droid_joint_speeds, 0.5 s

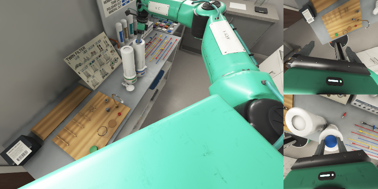R joints 96 32 -105 49 -71 77 -48, 800 -330 321, 8 16 -98, 89 -45 0, 41. L joints -10 129 34 123 132 -84 46, 404 299 548, 0 0 -100, 0 -100 0, 110. Torso joints 831. Base. Head -25 57. Camera 120 -30 748, 49 -24 -84, -43 -90 0

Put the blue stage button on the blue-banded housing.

[0.00, 0.00, 0.00, 0.00, 0.00, 0.00, 0.00, 0.45, 0.00, 0.00, 0.00, 0.00, 0.00, 0.00, 0.00, 0.00, 0.001, 0.000, 0.000, 0.000, 0.00, 0.00]
